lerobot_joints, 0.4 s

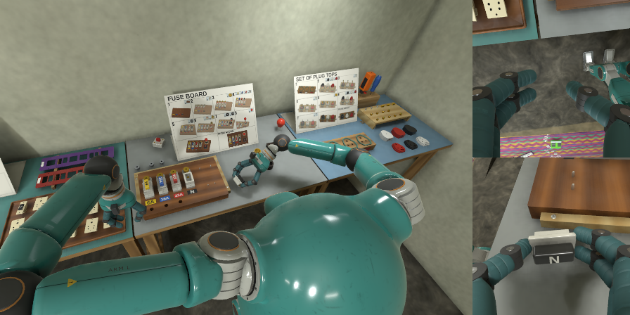R joints 56 43 -55 94 -75 54 -147, 431 13 44, -11 78 -61, 99 14 0, 44, tips 0 -29 145, 12 31 147, -12 32 146. L joints 69 116 -65 124 -73 76 -74, 301 441 173, 1 -1 -100, -16 -99 0, 32, tips 0 25 145, 12 -24 147, -12 -24 147. Torso joints 485. Base. Camera -149 305 856, 63 -29 -72, -35 -93 6
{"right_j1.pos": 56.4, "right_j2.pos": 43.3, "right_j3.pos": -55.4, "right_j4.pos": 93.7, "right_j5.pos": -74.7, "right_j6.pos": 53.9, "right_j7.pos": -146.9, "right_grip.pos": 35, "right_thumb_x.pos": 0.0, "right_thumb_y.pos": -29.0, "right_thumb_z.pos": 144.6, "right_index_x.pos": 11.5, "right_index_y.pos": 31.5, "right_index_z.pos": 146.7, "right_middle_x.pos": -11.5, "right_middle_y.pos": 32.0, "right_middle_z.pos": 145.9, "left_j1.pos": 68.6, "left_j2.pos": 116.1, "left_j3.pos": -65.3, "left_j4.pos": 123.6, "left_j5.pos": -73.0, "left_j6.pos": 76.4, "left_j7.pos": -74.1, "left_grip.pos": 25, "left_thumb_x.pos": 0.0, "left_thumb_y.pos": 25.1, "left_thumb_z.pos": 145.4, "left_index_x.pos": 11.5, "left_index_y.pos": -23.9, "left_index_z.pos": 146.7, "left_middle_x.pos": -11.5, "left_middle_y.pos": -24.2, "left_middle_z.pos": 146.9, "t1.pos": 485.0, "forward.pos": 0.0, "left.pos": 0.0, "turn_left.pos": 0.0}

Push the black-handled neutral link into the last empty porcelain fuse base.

{"right_j1.pos": 59.2, "right_j2.pos": 49.4, "right_j3.pos": -60.9, "right_j4.pos": 112.1, "right_j5.pos": -107.9, "right_j6.pos": 45.2, "right_j7.pos": -95.2, "right_grip.pos": 23, "right_thumb_x.pos": 0.0, "right_thumb_y.pos": -2.5, "right_thumb_z.pos": 134.9, "right_index_x.pos": 11.5, "right_index_y.pos": 4.8, "right_index_z.pos": 138.8, "right_middle_x.pos": -11.5, "right_middle_y.pos": 13.7, "right_middle_z.pos": 141.7, "left_j1.pos": 68.6, "left_j2.pos": 116.1, "left_j3.pos": -65.3, "left_j4.pos": 123.6, "left_j5.pos": -73.0, "left_j6.pos": 76.4, "left_j7.pos": -74.1, "left_grip.pos": 25, "left_thumb_x.pos": 0.0, "left_thumb_y.pos": 25.7, "left_thumb_z.pos": 145.5, "left_index_x.pos": 11.5, "left_index_y.pos": -23.8, "left_index_z.pos": 146.8, "left_middle_x.pos": -11.5, "left_middle_y.pos": -24.0, "left_middle_z.pos": 146.9, "t1.pos": 484.9, "forward.pos": 0.0, "left.pos": 0.0, "turn_left.pos": 0.0}
